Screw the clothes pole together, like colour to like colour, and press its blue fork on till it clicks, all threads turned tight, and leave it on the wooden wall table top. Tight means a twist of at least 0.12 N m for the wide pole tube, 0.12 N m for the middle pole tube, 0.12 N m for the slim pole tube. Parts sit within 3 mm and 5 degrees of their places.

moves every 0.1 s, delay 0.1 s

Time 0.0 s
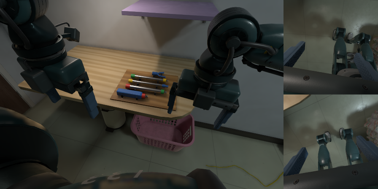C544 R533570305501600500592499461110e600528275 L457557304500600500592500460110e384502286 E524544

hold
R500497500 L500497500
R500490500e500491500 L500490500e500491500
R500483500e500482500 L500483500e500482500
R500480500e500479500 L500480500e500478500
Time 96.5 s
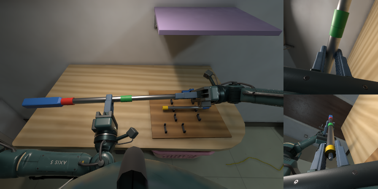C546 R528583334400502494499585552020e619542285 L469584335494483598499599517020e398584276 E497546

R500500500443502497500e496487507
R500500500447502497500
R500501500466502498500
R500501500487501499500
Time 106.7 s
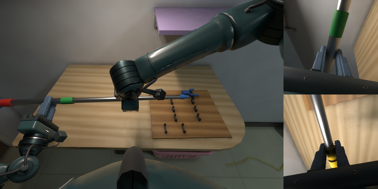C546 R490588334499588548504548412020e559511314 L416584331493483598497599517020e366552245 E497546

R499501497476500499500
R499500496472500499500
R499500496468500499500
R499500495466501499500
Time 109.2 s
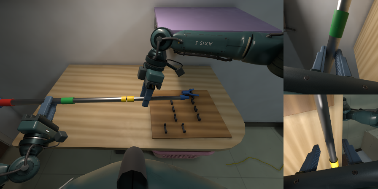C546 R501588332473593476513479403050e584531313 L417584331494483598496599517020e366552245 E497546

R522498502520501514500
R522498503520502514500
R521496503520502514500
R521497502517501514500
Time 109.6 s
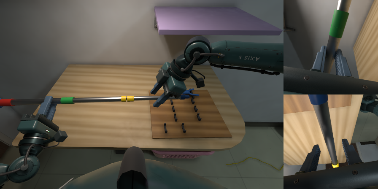C546 R511587334453588505511512401050e605533300 L417584331494483598497599516020e366552245 E497546

R521498502514499514500
R521500502507495516500
R520501502501492518500
R520502503498491519500 L500499500
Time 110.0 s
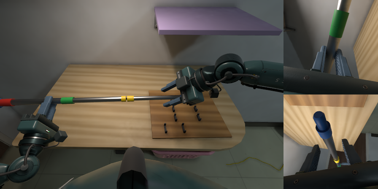C546 R520586334434572520508533406050e620538284 L417584331494483598497599517020e366552245 E497546

R519502502498489520500
R515500501502487520500
R511499500508486521500
R506497499515487522500
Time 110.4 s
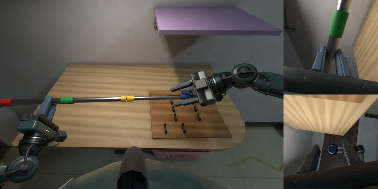C546 R528587335413550506513535407050e624546276 L417584331494483598497599516020e366552245 E497546

R503496499520488523500
R501496499523490522500
R501496499522492521500e492521502
R501497499517494516500
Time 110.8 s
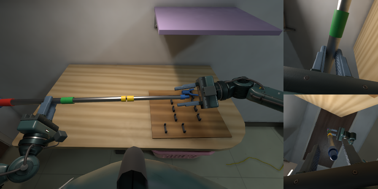C546 R530585335402517499512562423050e623556274 L417584331494483598497599516020e366552245 E497546

R501498499512497510500
R500499499506499505500
hold
hold
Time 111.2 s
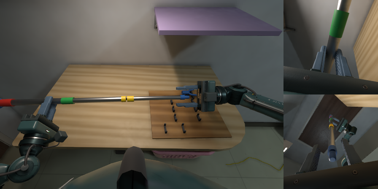C546 R530585334400500495504577436050e620562275 L417584331494483598497599516020e366552245 E497546

hold
R500501499500500500475
R499501497500500499461
hold
hold
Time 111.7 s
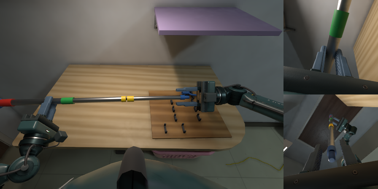C546 R530585334400500495504577436036e620562275 L417584331494483598497599516020e366552245 E497546

hold
hold
hold
R500500500496500500493
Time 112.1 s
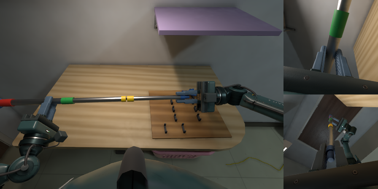C546 R530585334400501495504577436017e620562274 L417584331493483598497599517020e366552245 E497546

R500500500476501499500
R500500500455501499500
R500500500445501498500
R500500500443501498500e501489506
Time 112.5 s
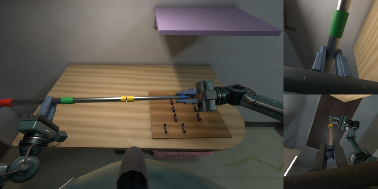C546 R530585334400501495505550414017e621561275 L417584331494483598497599516020e366552245 E497546

R500500500442501498500
R500500500442501498500 L500499500501500500500
R500500500443501498500
R500500500443501498500
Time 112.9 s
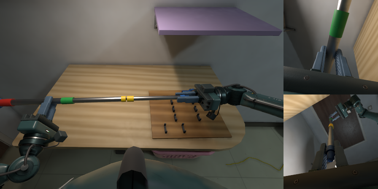C546 R530585334400500494505467406017e621556277 L417584331494483598497599517020e366552245 E497546

R500500500443501497500e501489504
R500500500443501497500
R500500501443501497500
R500501500442501497500
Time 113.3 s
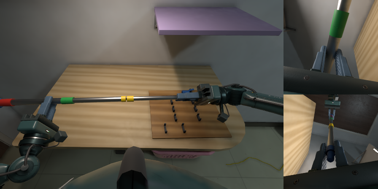C546 R530584334400500494502407464017e621553279 L417584331494483598497598517020e366552245 E497546

R500501500442501497500e499489506
R500500500443501497500
R499500500443501497500
R500500500443501498500
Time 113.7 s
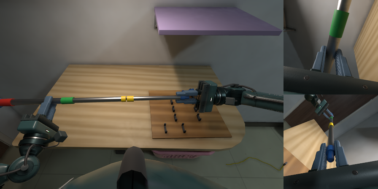C546 R530585334400501495497412547017e621549281 L417584331494483598497598517020e366552245 E497546

R500500500443501498500
R500500500443501498500e498489506
R500500500442501498500
R499499500442501498500
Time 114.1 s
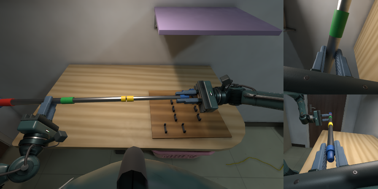C546 R530585334400501495495479598017e620545283 L417584331494483598496598517020e366552245 E497546

R500500500443501498500
R500500500443501498500e497489506
R500500500443501498500e497493505
R500500500443501497500
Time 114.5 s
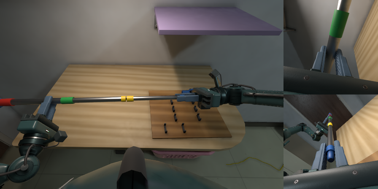C546 R530584334400500495496561579017e619541286 L417584331494483598496598517020e366552245 E497546

R500500500442501497500e500499500
R500500501442501497500
R500500500443501498500
R500500500447501498500
